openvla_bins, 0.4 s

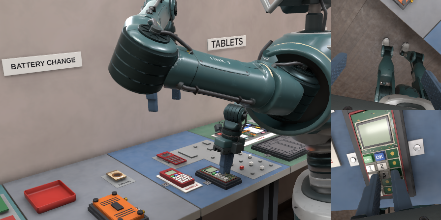R 212 213 1252, -13 97 22, 79 -4 61, 17. L 0 -23 831, 5 96 26, 45 -25 86, 110. Base. Camera 1401, -4 -97 -26

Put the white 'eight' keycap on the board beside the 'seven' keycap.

161 116 158 131 131 118 48 128 128 128 128 128 128 255 128 128 128
